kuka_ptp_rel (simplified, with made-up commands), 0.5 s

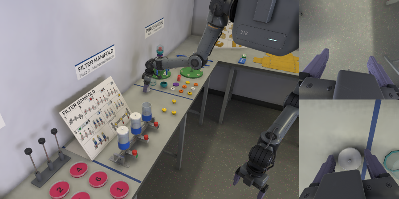R joints 3 10 76 66 -11 -66 -15, 188 -699 24, 13 -16 -98, -77 -63 0, 71. L joints 2 0 4 84 5 -85 -8, 438 275 61, 0 0 -100, 0 -100 0, 94. Torso joints 625. Base. Camera 1116 437 904, -54 -63 -56, -76 65 0

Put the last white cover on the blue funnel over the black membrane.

R: PTP_REL {A1 -0.01, A2 0.09, A3 -0.07, A4 -0.31, A5 0.06, A6 0.26, A7 -0.03}
R: GRIP(46.0)
